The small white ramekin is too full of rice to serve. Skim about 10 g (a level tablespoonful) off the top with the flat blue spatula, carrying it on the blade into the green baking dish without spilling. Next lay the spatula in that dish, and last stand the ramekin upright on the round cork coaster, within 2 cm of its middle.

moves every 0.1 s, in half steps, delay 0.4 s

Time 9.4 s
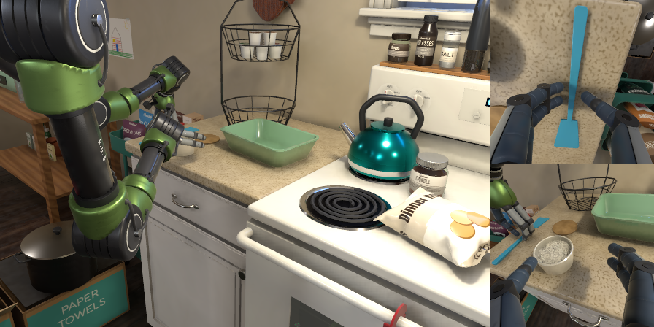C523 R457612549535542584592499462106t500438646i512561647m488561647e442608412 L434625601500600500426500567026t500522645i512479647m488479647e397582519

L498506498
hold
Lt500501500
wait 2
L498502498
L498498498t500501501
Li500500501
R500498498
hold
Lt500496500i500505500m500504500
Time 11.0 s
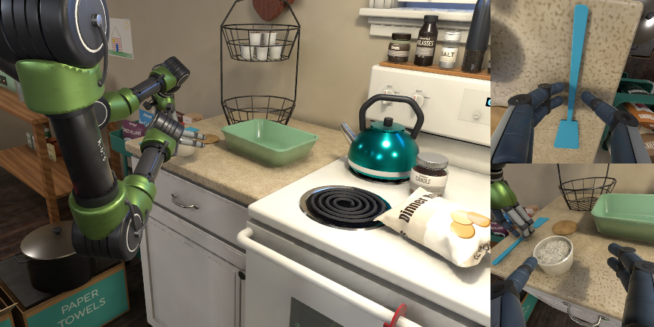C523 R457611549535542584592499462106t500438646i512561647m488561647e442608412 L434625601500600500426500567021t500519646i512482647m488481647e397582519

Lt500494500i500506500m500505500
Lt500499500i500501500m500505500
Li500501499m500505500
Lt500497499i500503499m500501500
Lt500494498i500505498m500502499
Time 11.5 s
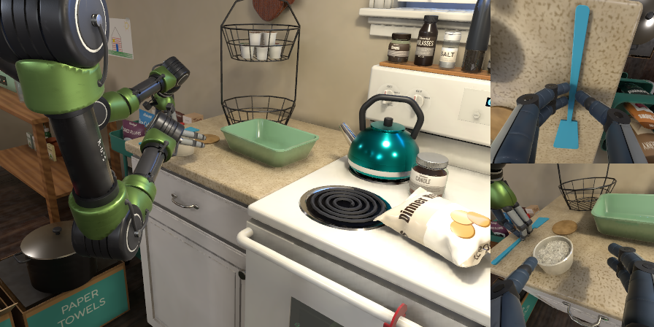C523 R457611549535542584592499462106t500438646i512561647m488561647e442608412 L434624601500600500426500567007t500512646i512489647m488488647e397582519

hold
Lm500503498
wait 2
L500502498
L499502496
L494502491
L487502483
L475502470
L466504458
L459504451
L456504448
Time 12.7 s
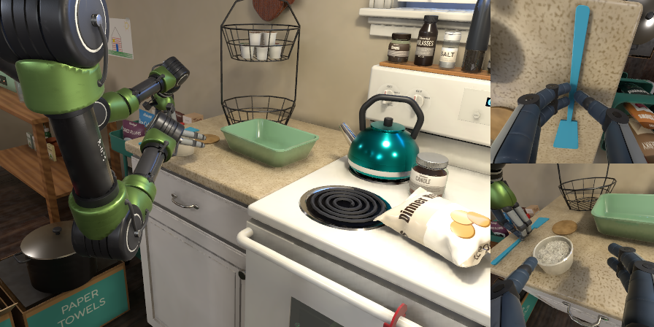C523 R457611549535542584592500462106t500438646i512561647m488561647e442608412 L433624600500600501426500567004t500511646i512490647m488490646e396583518

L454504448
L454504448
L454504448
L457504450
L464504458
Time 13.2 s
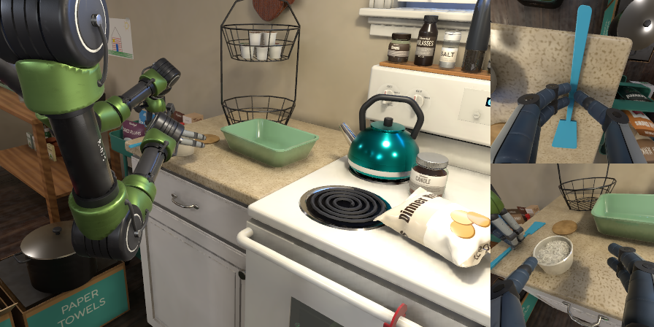C523 R457611549535542584592499462106t500438646i512561647m488561647e442608412 L425625592501600501426500567004t500511646i512490647m488490646e390591511

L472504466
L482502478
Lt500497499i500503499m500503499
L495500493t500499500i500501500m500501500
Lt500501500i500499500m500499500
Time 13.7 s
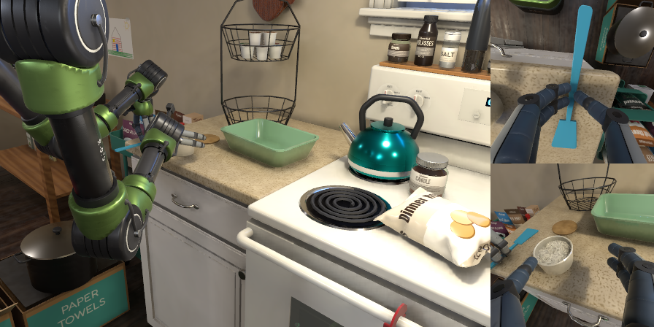C523 R457611549535542584592500462106t500438646i512561647m488561647e443608412 L418625583501600501426500567004t500511646i512490647m488490646e384598504

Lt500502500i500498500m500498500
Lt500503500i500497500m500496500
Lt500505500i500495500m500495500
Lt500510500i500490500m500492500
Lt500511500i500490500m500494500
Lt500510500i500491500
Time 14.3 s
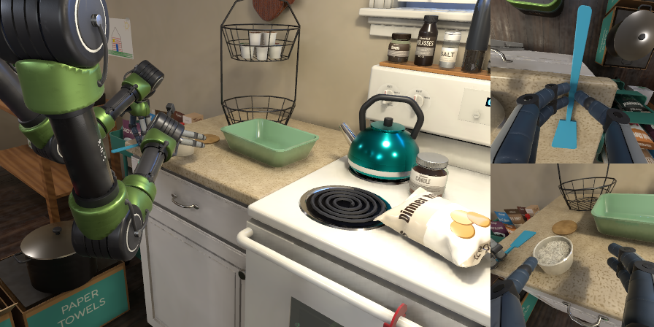C523 R457611549535542584592499462106t500438646i512561647m488561647e443608412 L416625582500600501426500567008t500512646i512488647m488487647e383598503

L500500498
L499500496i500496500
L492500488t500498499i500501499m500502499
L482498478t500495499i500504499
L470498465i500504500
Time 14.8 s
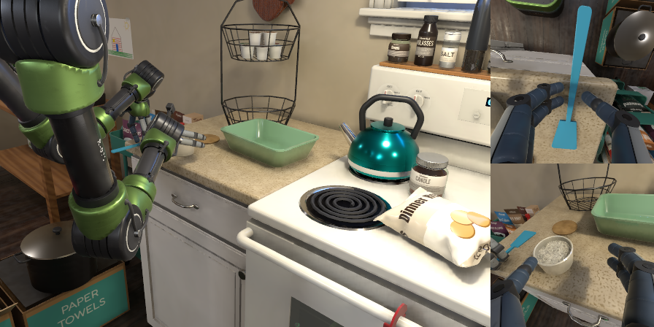C523 R457611549535542584592499462106t500438646i512561647m488561647e443608412 L416625582500600500426500567029t500524645i512478646m488480647e383598502

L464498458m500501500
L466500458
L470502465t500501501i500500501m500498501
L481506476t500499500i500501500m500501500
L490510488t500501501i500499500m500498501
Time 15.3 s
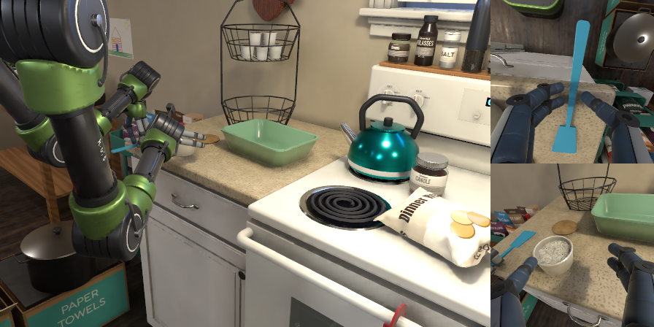C523 R457612549535542584592499462106t500438646i512561647m488561647e443608412 L413625577500600501426500567023t500521644i512480646m488482646e380601499

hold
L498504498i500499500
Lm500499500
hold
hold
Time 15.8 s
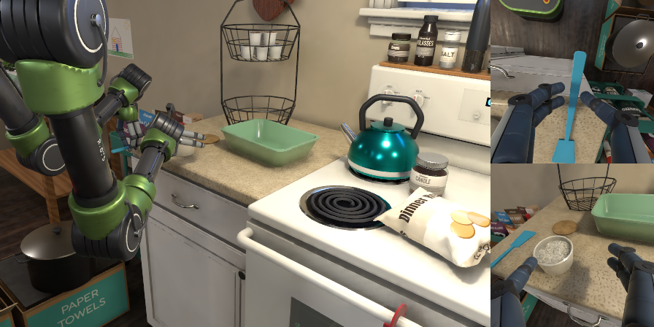C523 R457611549535542584592499462106t500438646i512561647m488561647e443608412 L409626573500600500426500567024t500521645i512480646m488481647e377603494

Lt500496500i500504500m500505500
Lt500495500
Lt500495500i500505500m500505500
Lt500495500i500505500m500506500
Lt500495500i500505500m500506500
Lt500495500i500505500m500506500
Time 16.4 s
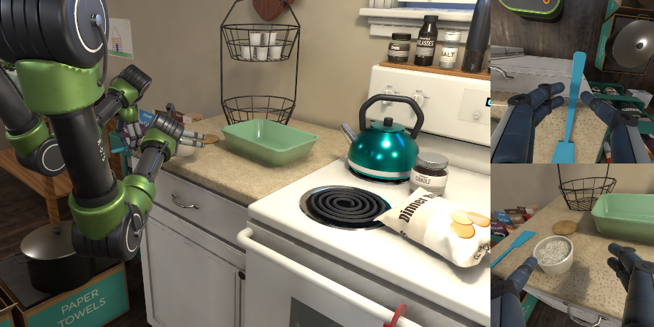C523 R457611549535542584592499462106t500438646i512561647m488561647e443608412 L408626573500600500426500567019t500519646i512482646m488483647e377603494

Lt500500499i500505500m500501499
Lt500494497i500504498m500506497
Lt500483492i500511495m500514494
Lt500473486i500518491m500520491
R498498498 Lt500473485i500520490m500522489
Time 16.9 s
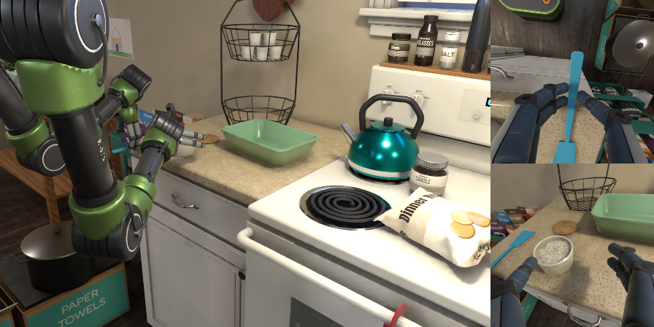C523 R457611549535542584592499462106t500438646i512561647m488561647e443608412 L409626573500600500426500567010t500515646i512487647m488488648e377603494

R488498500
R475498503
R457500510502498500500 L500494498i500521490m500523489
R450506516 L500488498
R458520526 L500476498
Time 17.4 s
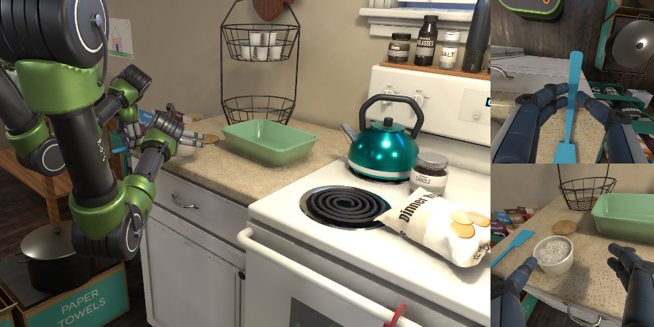C523 R457611549535542584592499462106t500438646i512561647m488561647e442608412 L409626573500600500426500567007t500512644i512488646m488489647e377603494

R477534534500500502500 L500462498
R496540538 L508446500500504500500
R508538538 L520434502500510500500
R513532535 L542428506500520500500
R514526533 L563426511498528498500
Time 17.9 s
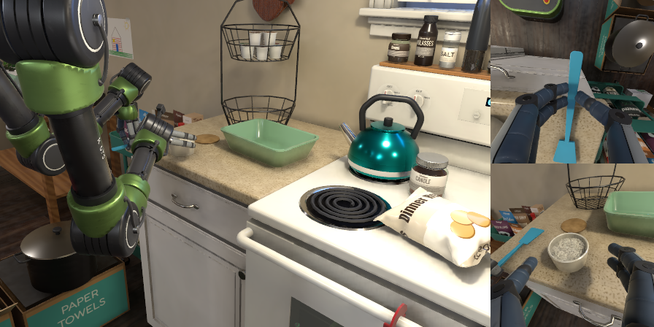C523 R449613552534542584593500463106t500438646i512561647m488561647e441607414 L409624573500600500426500567007t500512644i512488646m488488647e377603495

R511520525 L582428517498538498500
R509514518t500503500i500497500m500497500 L594430519499544496500
R504508509t500511500i500489500m500489500 L602432521499546496500
Rt500511500i500489500m500489500 L604430521499548496500t500476487i500521489
Rt500511500i500489500m500489500 L604430521499548496500
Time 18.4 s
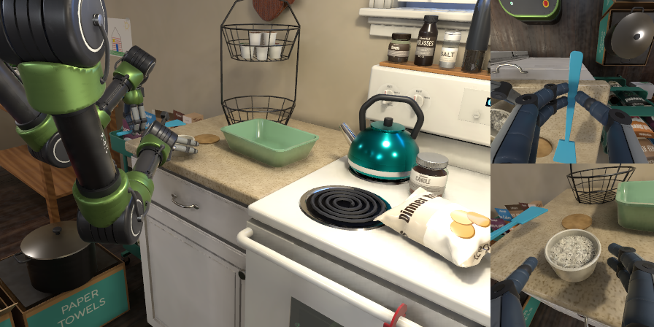C523 R451621561534542584593500462106t500438646i512561647m488561647e442605420 L416611575501600500434501575007t500512644i512488646m488488647e382600500

Rt500511500i500489500m500489500 L603430523499548496500
Rt500500499i500499500m500499500 L604432521499548496500
Rt500505500i500496500m500497500 L603432523499548496500
Rt500517498i500487499m500489499 L598434520499546494500
Rt500529496i500478498m500479498 L590438518499542494500
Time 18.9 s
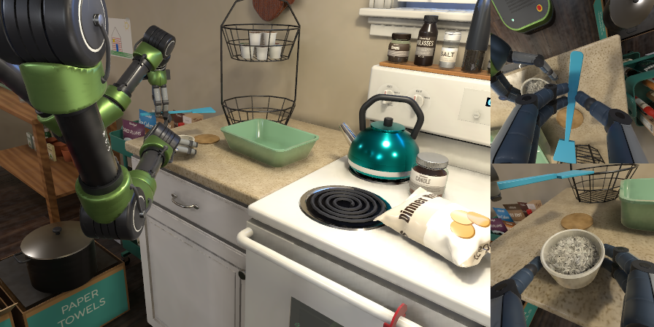C523 R452622563534542584593500462078t500452646i512548647m488547647e442604423 L439596580503600497465503594007t500512644i512488646m488489647e397588511

Rt500528495i500477498m500480498 L572450515499532496500
Rt500531493i500472496m500474496 L553464509501524496500
L530478504
hold
Rt500531493 L502494498500502498500
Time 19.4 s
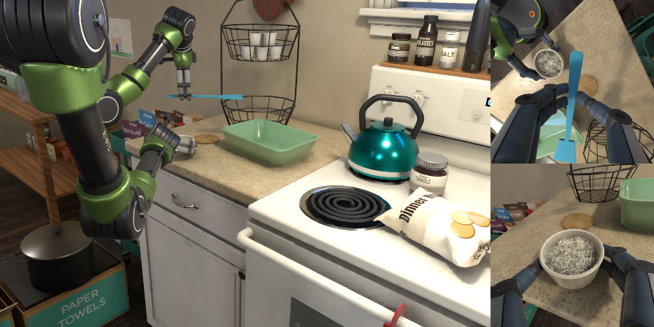C523 R452623563534543584593500463073t500455645i512546647m488544647e442604423 L457585584504600495493505600007t500512644i512488646m488489647e406578517

hold
hold
hold
L501498496
hold
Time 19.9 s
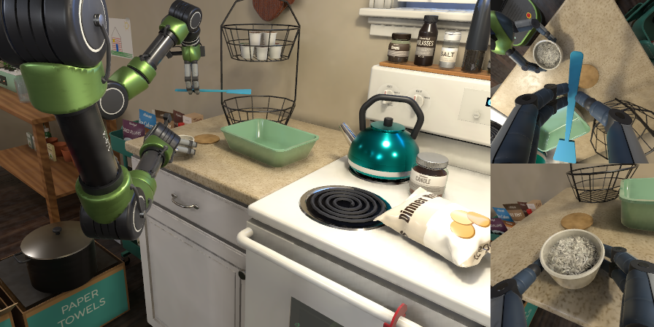C523 R452623563534543584593500463072t500456645i512546647m488544647e442604423 L462581586505600495502505600007t500512644i512488646m488489647e410573519

hold
hold
hold
hold
hold
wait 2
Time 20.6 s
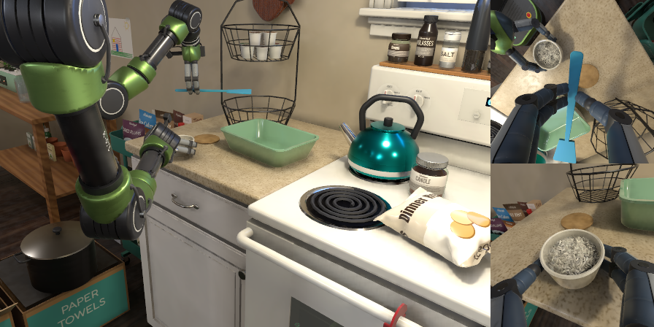C523 R452623563534543584593500463072t500456645i512546647m488544647e442604423 L462581586505600495502505600007t500512644i512488646m488489647e410573519

hold
hold
hold
hold
hold
hold
hold
hold
Lt500477488i500522489m500524488
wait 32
Lt500477489i500522488
hold
hold
hold
hold
hold
hold
hold
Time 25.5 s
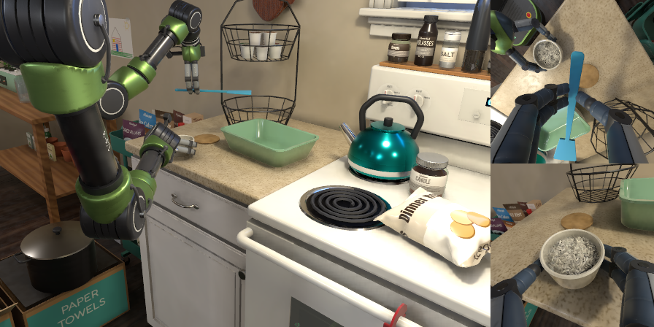C523 R452623563534543584593500463072t500456645i512546647m488544647e442604423 L462581586505600495502505600007t500513645i512489645m488489646e410573519

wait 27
R500492498
R502484498
R508470500500500498500
R516456499499500494500
R532440503498500489500
R548430504495500487500
R568424508493500482500
R580426510492500478500 Lt500476488i500521490m500523487
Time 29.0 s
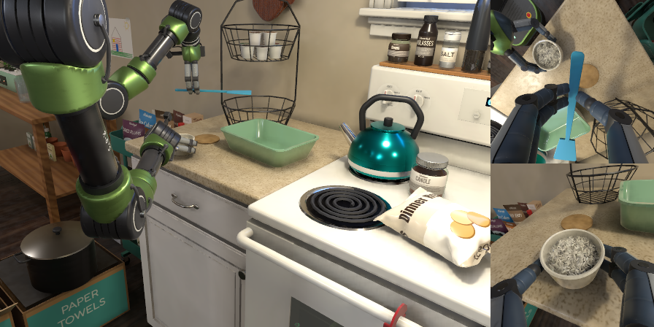C523 R452621563534543584593500463072t500456645i512546647m488544647e442604423 L462581586505600495502505600007t500513645i512489645m488489646e410573519

R589432512491500476500
R595436513491500476500t500530494i500473496m500475496
R602444513489502473500
R603452513489502473500
R607460514490502471500
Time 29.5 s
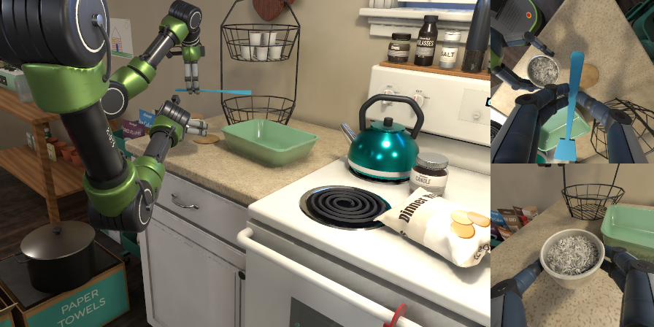C523 R464607565538542582592488463072t500456645i512546647m488544647e446601430 L462581586505600495502505600007t500513645i512489645m488489646e410573519

R609468514490500471500 L498498498
R611480515488500469500 L497502505500506500500
R611492515488500469500 L497506516500514500500
R609504514488502469500 L494514531500526500500
R605514513490502471500 L493520544502534500500
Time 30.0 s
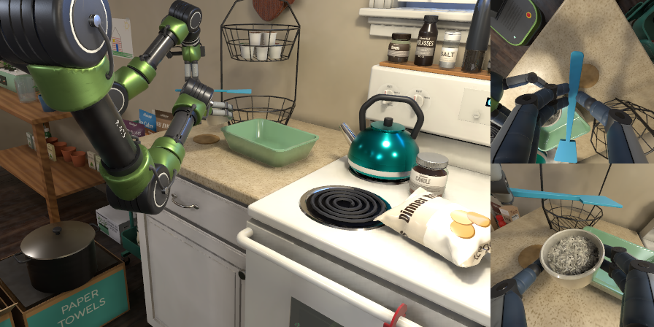C523 R486597568547540579588468464072t500456645i512546647m488544647e454596439 L462581586505600495502505600007t500513645i512489646m488490646e410573519

R595522513491500474500 L493526552502540500500
R582526511492500478500 L495528552502542500500
R560524506493500484500 L506532538500536500500
R540516502496500489500 L516536520500526498500
R521510498 L528538502
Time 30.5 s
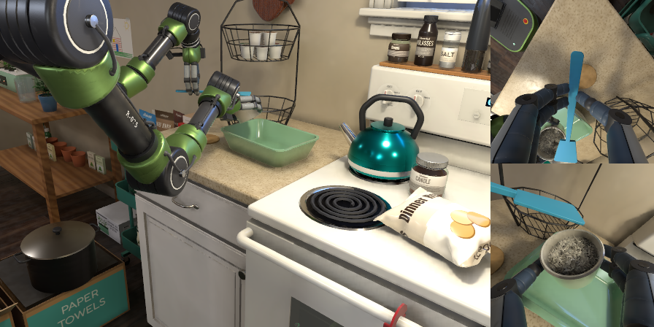C523 R509597571555536576579447468072t500456645i512546647m488544647e462589446 L461584591503600494516505599007t500513645i512489646m488490646e407572522

R511502496 L533538490
L529530486
L523522486
L512512492
hold
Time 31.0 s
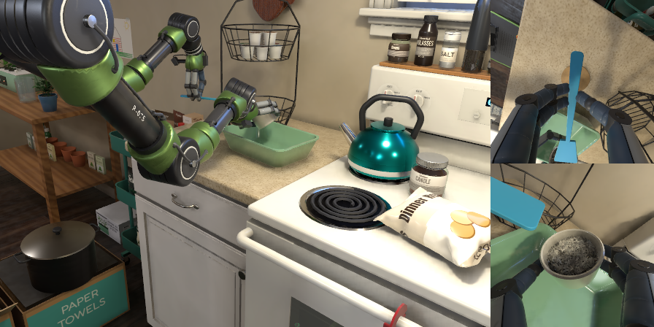C523 R519601573558533575573439470072t500456645i512546647m488544647e465587448 L464592597502600493536505593007t500513645i512489646m488490646e407571523

hold
hold
hold
R498498498498502500500 L505502495
L510506492500500498500
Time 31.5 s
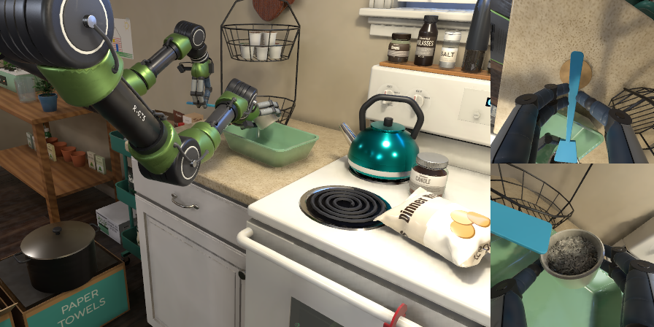C523 R520602573558533575573439470072t500456645i512546647m488544647e465587448 L468596596502600494536505593007t500513645i512489646m488490646e407572522

L514510491
L515510489
L517510489502500498500
R498496498 L517508487
L517508489502500500500
L517506489502500502500
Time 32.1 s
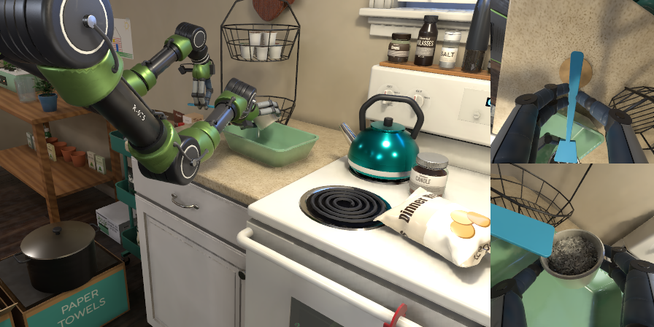C523 R519602573559534574573438470072t500456645i512546647m488544647e465586448 L470597595503600494536505593007t500513645i512489646m488490646e408572521

L518504489
L521502488
L521500488
L521500488
R498498498500500498500 L521502488500500498500
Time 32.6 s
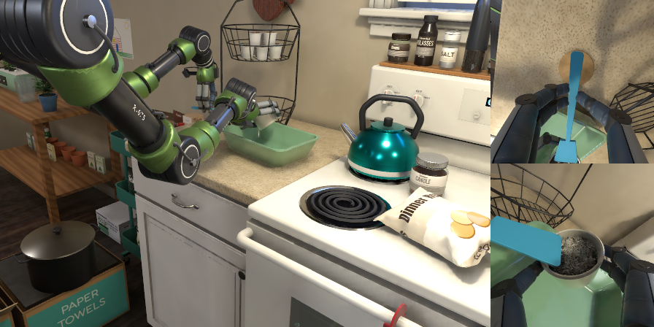C523 R519602573559534574573438470072t500456645i512546647m488544646e465586448 L473600594503600495536504593007t500513645i512489646m488490646e410572520

L520502490
L520504490499500496500
L521504488
R497496495500500498500 L521506488497500495500
L521504488499500496500
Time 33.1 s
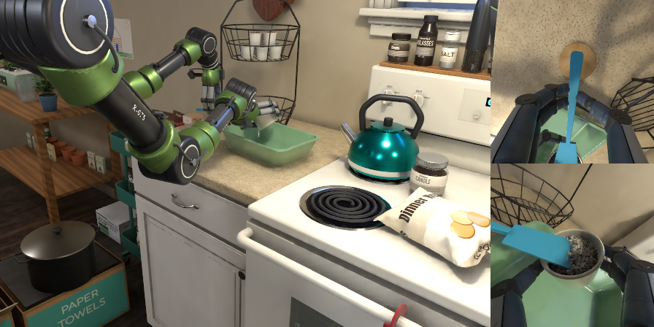C523 R519602573559533574573438470072t500456645i512546647m488544646e465586448 L478600592503600495536504593007t500513645i512489646m488490646e412571519

R496496497498500498500 L521504488499500496500
R498496498 L519504488499500494500
L512504492497500493500
L503504495496500491500
R496498497502498502500 L498504498496500489500
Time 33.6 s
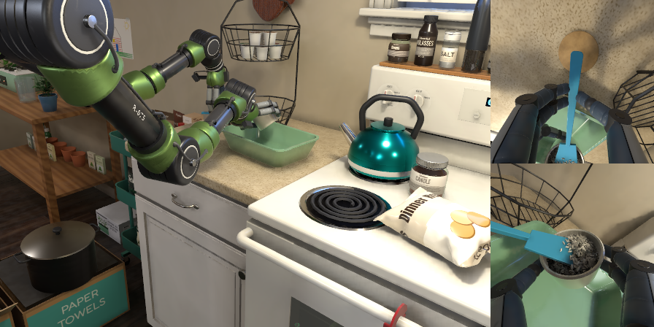C523 R519602573559533574572437470072t500456645i512546647m488544646e464587448 L482602590505600494536504593007t500513645i512489646m488490646e413570519

L494504499496500489500
R496496497504498509500 L494500499498500491500
R498494498505500513500 L496494499
R501492496507500518500 L496490497
R503494495509500518500 L496488497
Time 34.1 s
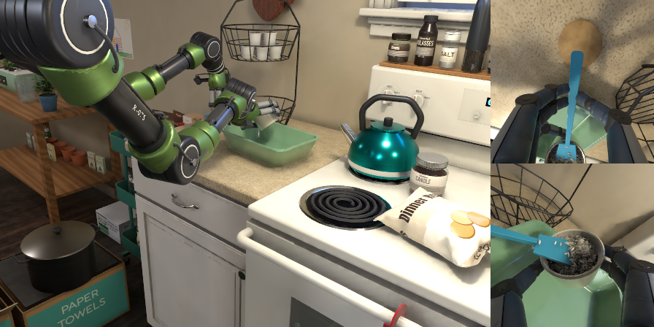C523 R520602573559533574572437470072t500456645i512546647m488544646e465586448 L484603589511599491536504593007t500513645i512489646m488490646e412571519

R503494495509500518500 L496488497
R503494495509500518500 L496488499i500521489m500522489
R503494495507500516500 L496486499
R503494495507500516500 L496486499
R503496496507500516500 L496486499
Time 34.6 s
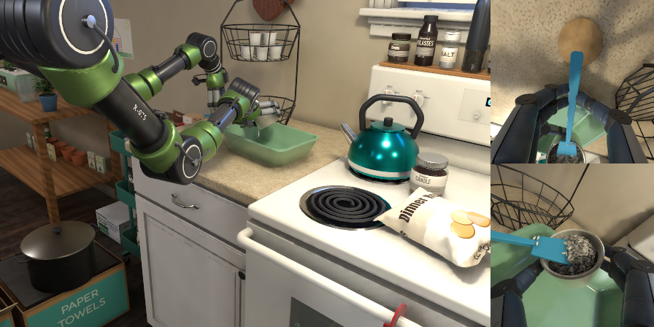C523 R520601573555536575578446468072t500456645i512546647m488544646e466586448 L483603590513599490536504593007t500513645i512489646m488490646e411572519

R503496496507500516500 L496486499500500502500
R503496496507500516500 L496484499
R503494495507500514500 L496484497502500502500
R503494495505500513500 L495484497502500502500
R501496496504500511500 L495482497502500502500
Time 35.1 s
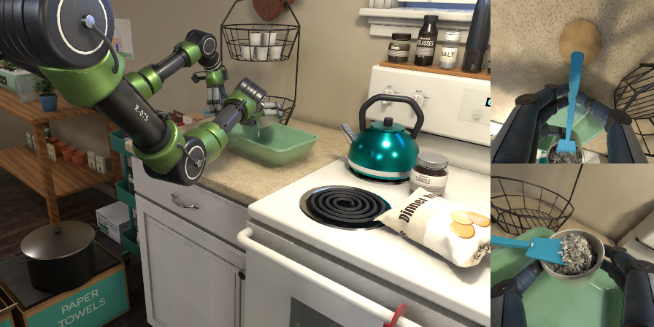C523 R521601573551539577584458466072t500456645i512546647m488544646e468586447 L483600590513599490536504593007t500513645i512489645m488489646e411571520

R501496496504500509500 L494480499501500504500
R501496496504500509500 L496480499
R501496496504500509500 L496480499501500504500
R501496496504500509500 L496480497
R501496496505500507500 L498478498503500505500
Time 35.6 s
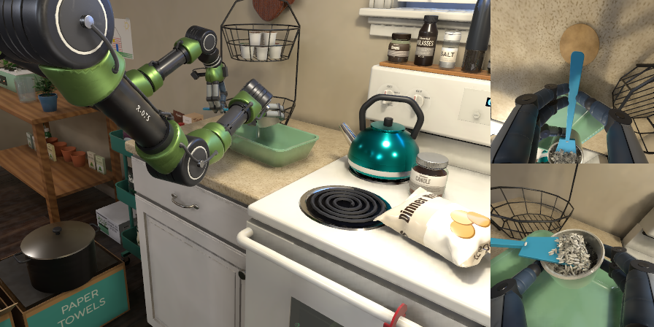C523 R521601572547540578587467464072t500456645i512546647m488544646e469586447 L482597590511599491536504593007t500513645i512489645m488489646e412570520

R501496496503500507500 L498478498
L498482498
R498496498502500502500
R498496498
hold
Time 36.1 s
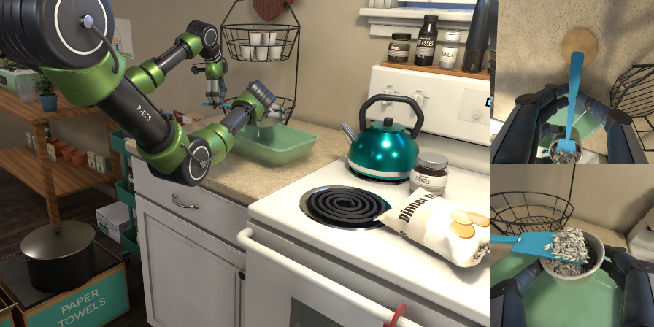C523 R521600572545541580589474463072t500456645i512546647m488544646e470586446 L482594590508599492536504593007t500513645i512489645m488489646e413568521

hold
hold
hold
hold
hold
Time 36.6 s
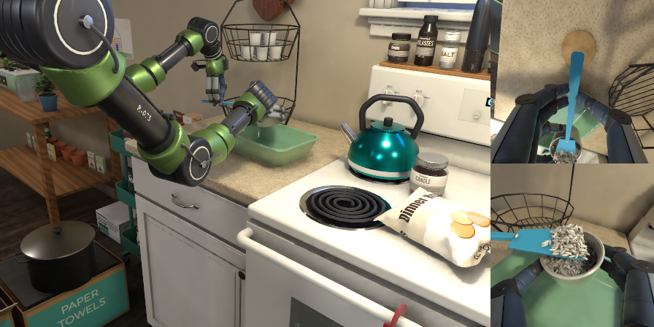C523 R522600572544541580590475463072t500456645i512546647m488544646e470586446 L481592590507599493536504593007t500513645i512489645m488489646e414567521

hold
hold
R497498487500500502500 L498496498
R495496476501502504500 L498496498502500502500
R493496456505502507500 L498502500
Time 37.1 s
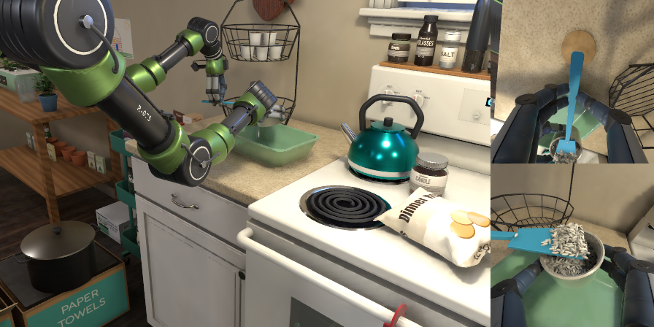C523 R522600572544541580590475463072t500456645i512546647m488544646e470586446 L481592590508599493536504593007t500513645i512489645m488489646e414567521

R488496438506504511500 L498508502501500504500
R486496418507506514500 L497516504501500504500
R483496403509506516500 L497522505503500507500
R483498394509508518500 L499526506506500509500
R481498394509508518500 L499526504510500512500
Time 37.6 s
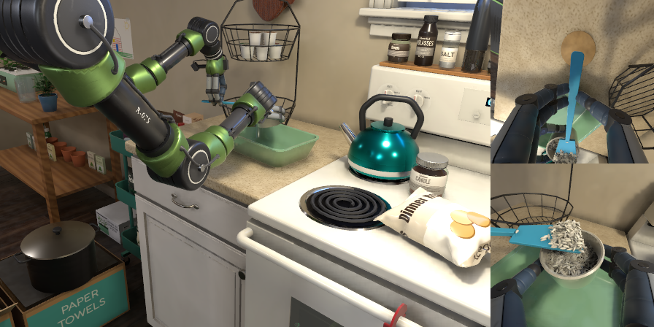C523 R521600568544541580590478462072t500456645i512546647m488544646e469590442 L481593591506600493536504593007t500513645i512489645m488489646e414567521

R481496402509508518500 L502522502514500513500
R485496413507506516500 L502516500518500514500
R487498434506504511500 L503508496519502516500
R492498451504502509500 L506500493523502519500
R493498472503502505500 L506494491525502519500
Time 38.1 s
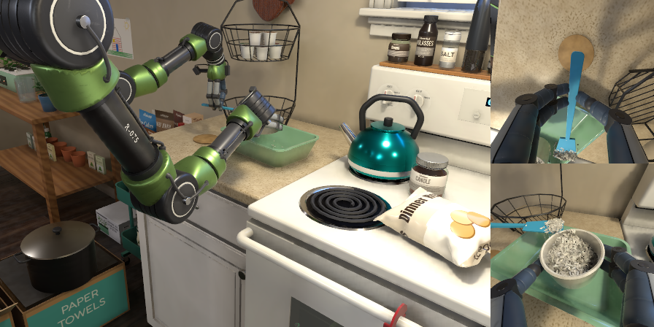C523 R518600551543542580590490457072t500456645i512546647m488544646e464599429 L481597592501600495536504593007t500513645i512489645m488489646e415567520

L508492491527502520500
L508490491527504520500
L510488490527504520500
L510488490525504517500
L513488488525506517500
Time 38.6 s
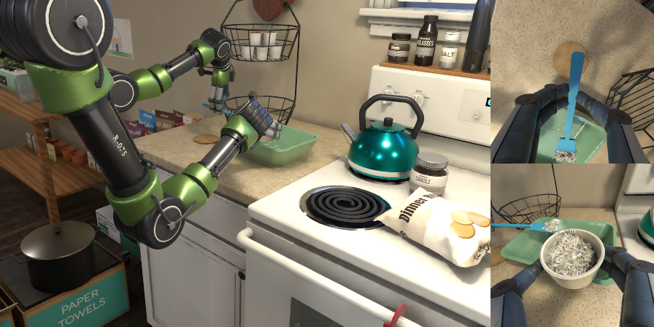C523 R515600537542543580589499454072t500456645i512546647m488544646e459604418 L482599592488599511537494593007t500513645i512489645m488489646e418568515

L512488490523506517500
L513486488523506517500
L513484488523506517500
L515482489521506517500
L515482489520506514500
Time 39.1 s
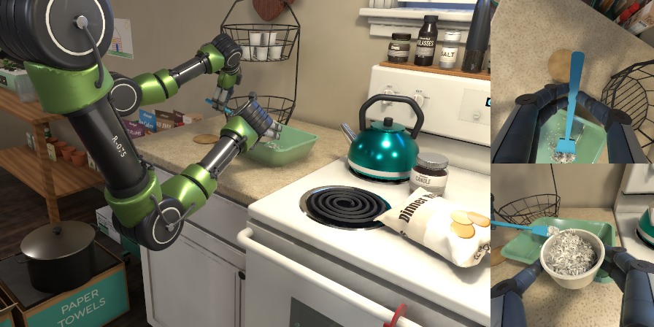C523 R515600537542542580589499454072t500456645i512546647m488544646e459604418 L484597591476593529541482589007t500513645i512489645m488489646e422569510

L514482491518506514500
L510484490516506511500
L507486493514506511500
L506488493
L503490495507502506500
